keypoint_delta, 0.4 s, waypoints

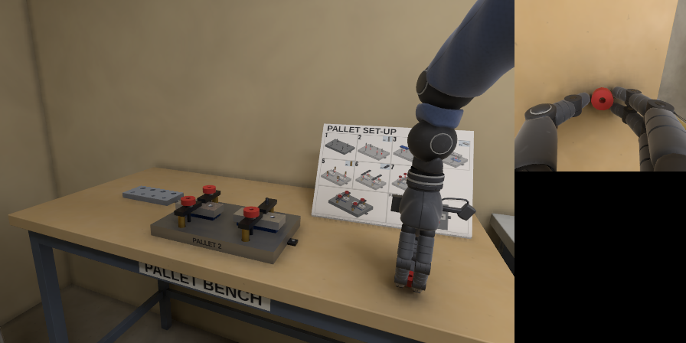R 307 351 550, -1 100 0, -44 0 -90, 37, tips 0 -30 177, 15 30 179, -15 29 178. Base. Camera 1239, 0 26 97, 100 -1 0

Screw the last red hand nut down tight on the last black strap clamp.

R499501499497500492505501509t500504499i500496499m500497499 B500500500
